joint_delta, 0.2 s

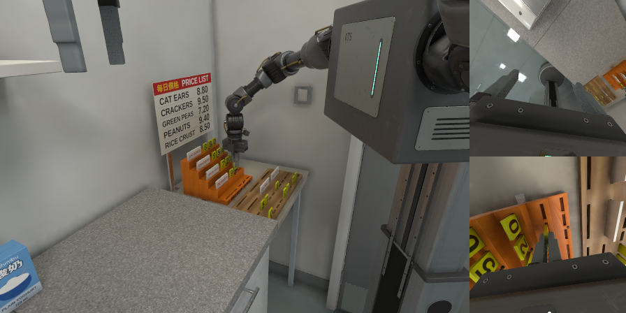R joints 55 71 -94 79 -52 -4 -144, 377 -604 904, 0 0 -100, -88 48 0, 5. L joints 140 14 -133 79 -74 52 144, 564 220 1422, 0 0 -100, 0 -100 0, 110. Torso joints 937. Base. Camera 405 584 1435, -2 -92 -38, -100 3 -2

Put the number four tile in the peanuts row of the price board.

R498499500498503500499495 L499500499499500500499500 B500500500
